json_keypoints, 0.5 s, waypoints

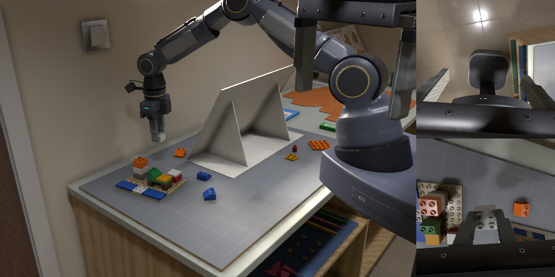R 328 -698 112, 0 0 -100, -81 -58 0, 30. L 469 71 454, 0 0 -100, 0 -100 0, 110. Base. Camera 812 327 577, -50 -77 -39, -83 56 -3
{"right": {"points": [328.3, -698.3, 232.4, 348.7, -683.8, 112.4, 307.8, -713.1, 112.5]}, "left": {"points": [468.7, 71.2, 573.8, 468.8, 6.3, 453.8, 468.6, 136.3, 453.9]}, "base": [0.0, 0.0, 0.000]}

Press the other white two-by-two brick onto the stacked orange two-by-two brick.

{"right": {"points": [412.2, -650.7, 225.6, 421.1, -646.0, 105.6, 402.9, -654.9, 105.6]}, "left": {"points": [468.6, 71.5, 573.7, 468.8, 6.6, 453.7, 468.7, 136.6, 453.8]}}
